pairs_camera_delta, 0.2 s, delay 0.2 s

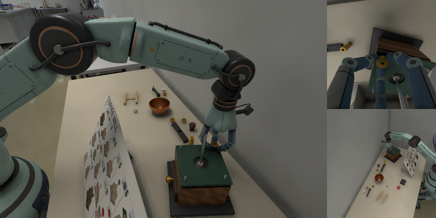R 163 112 534, 1 82 58, -24 56 -79, 19, tips 0 -16 147, 16 10 147, -16 7 146. Base. Camera 1303, -1 -82 -57

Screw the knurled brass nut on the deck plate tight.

position x=+2 y=+0 z=-2 rotation rx=+0.1 ry=+40.3 rz=+28.4 grip=-13 thumb thumb_x=+0 thumb_y=+1 thumb_z=-1 index index_x=-2 index_y=-1 index_z=+0 middle middle_x=+1 middle_y=+0 middle_z=+0 | base forward=+0 left=+0 turn_left=+0.0
